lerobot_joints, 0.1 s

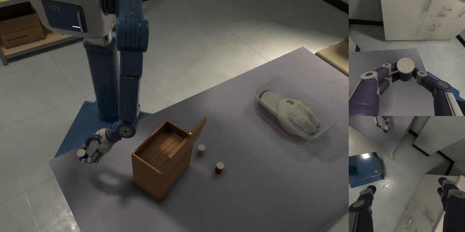R joints 172 10 102 2 -54 7, 539 -230 483, 25 18 -95, 95 -21 21, 126, tips 0 -75 146, 12 74 147, -12 74 147. L joints 109 19 95 76 -43 -57, 546 169 88, 23 -70 -68, -86 -47 19, 20, tips 0 17 145, 12 -21 147, -12 -20 147. Torso joints 774. Camera 1106 563 1060, -65 -7 -76, -19 98 7
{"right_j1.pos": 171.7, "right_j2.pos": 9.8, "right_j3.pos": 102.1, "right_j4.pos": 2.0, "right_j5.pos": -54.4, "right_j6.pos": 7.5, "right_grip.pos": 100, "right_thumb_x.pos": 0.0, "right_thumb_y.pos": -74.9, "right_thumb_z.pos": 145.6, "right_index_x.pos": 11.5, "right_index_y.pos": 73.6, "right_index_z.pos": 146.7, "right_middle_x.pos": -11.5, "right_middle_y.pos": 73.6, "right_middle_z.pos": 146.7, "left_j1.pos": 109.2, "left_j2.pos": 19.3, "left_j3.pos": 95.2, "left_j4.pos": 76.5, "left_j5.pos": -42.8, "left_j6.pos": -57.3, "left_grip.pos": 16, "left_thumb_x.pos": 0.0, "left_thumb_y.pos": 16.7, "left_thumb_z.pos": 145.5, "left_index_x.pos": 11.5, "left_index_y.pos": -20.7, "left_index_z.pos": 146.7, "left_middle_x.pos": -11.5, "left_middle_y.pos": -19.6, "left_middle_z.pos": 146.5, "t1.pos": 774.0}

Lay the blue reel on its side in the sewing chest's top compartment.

{"right_j1.pos": 171.7, "right_j2.pos": 9.8, "right_j3.pos": 102.1, "right_j4.pos": 1.9, "right_j5.pos": -54.4, "right_j6.pos": 7.5, "right_grip.pos": 100, "right_thumb_x.pos": 0.0, "right_thumb_y.pos": -74.9, "right_thumb_z.pos": 145.6, "right_index_x.pos": 11.5, "right_index_y.pos": 73.6, "right_index_z.pos": 146.8, "right_middle_x.pos": -11.5, "right_middle_y.pos": 73.6, "right_middle_z.pos": 146.8, "left_j1.pos": 112.8, "left_j2.pos": 21.2, "left_j3.pos": 92.9, "left_j4.pos": 55.7, "left_j5.pos": -43.1, "left_j6.pos": -39.9, "left_grip.pos": 4, "left_thumb_x.pos": 0.0, "left_thumb_y.pos": 6.8, "left_thumb_z.pos": 141.7, "left_index_x.pos": 11.5, "left_index_y.pos": -12.3, "left_index_z.pos": 143.6, "left_middle_x.pos": -11.5, "left_middle_y.pos": -11.8, "left_middle_z.pos": 144.0, "t1.pos": 774.0}
